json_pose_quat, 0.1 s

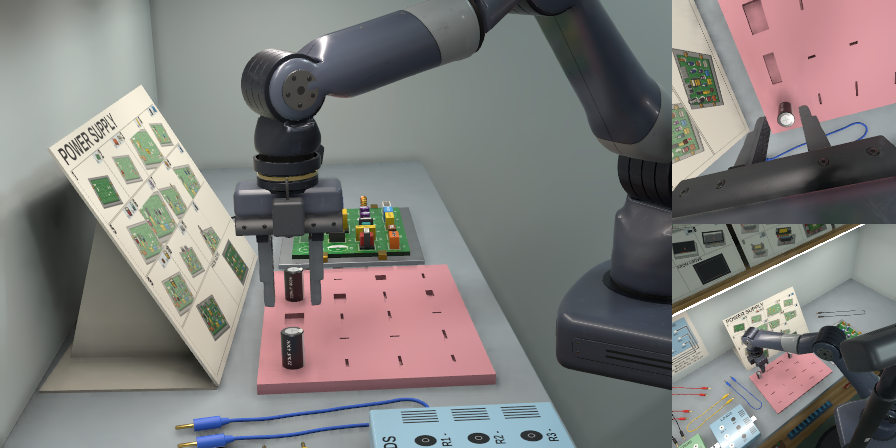R 340 508 89, 0 0 -100, -84 -55 0, 38. Camera -205 1293 453, 50 -81 -29, -85 -52 -3
{"arm": {"position": [0.340, 0.508, 0.089], "rotation": [0.001, -0.880, 0.476, 0.000], "gripper": 0.038}}

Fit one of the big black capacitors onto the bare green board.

{"arm": {"position": [0.331, 0.523, 0.076], "rotation": [0.003, -0.880, 0.475, 0.002]}}
